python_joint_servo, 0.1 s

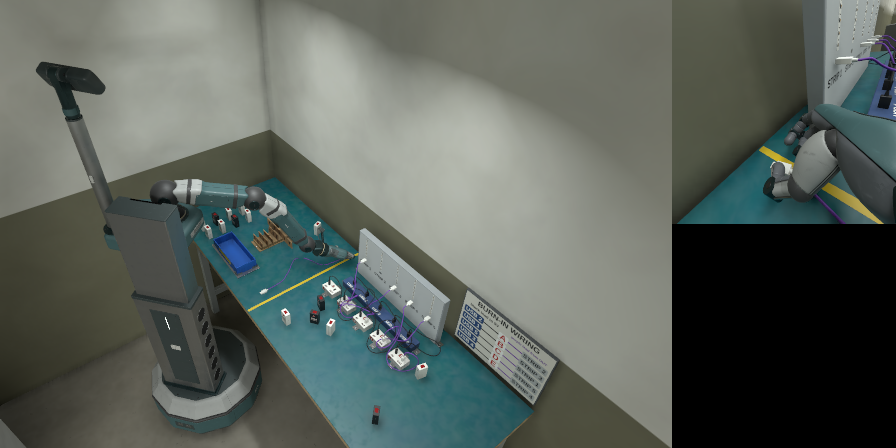R joints 67 94 56 -29 63, 389 -670 29, 71 -29 -65, -38 -93 0, 18, tips 17 24 106, 17 70 108, 6 43 74. Torso joints 819. Base. Camera -1242 -967 1617, 75 16 -65, 22 -97 1
arm.servo_j([1.163, 1.644, 0.971, -0.502, 1.100])
arm.gripper.move(0.018)
arm.move_thumb(0.017, 0.024, 0.106)
arm.move_index(0.017, 0.070, 0.108)
arm.move_middle(0.006, 0.043, 0.074)
torso.move(0.819)
base.move(0.000, 0.000, 0.000)

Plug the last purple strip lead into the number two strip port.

arm.servo_j([1.166, 1.699, 0.895, -0.483, 1.099])
arm.gripper.move(0.019)
arm.move_thumb(0.017, 0.023, 0.107)
arm.move_index(0.017, 0.071, 0.108)
